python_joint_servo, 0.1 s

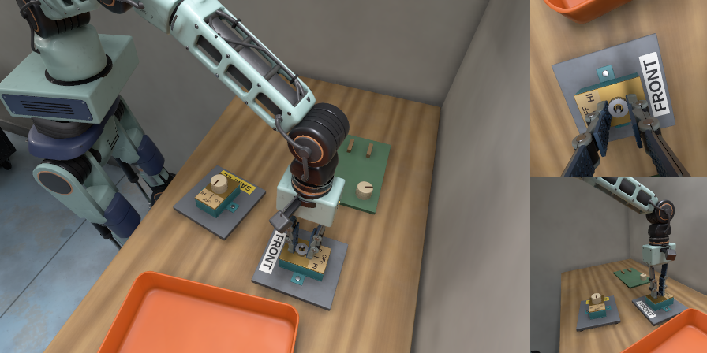R joints 38 60 13 62 -14 59 -98, 583 -335 73, 0 -1 -100, -96 28 -1, 24. Torso joints 429. Base. Camera 553 -715 689, -7 66 -75, 99 12 1
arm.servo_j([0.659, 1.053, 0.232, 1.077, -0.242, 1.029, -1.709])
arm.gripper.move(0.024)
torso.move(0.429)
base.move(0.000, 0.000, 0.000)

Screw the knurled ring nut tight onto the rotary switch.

arm.servo_j([0.609, 1.037, 0.127, 1.092, -0.135, 1.008, -1.257])
arm.gripper.move(0.012)
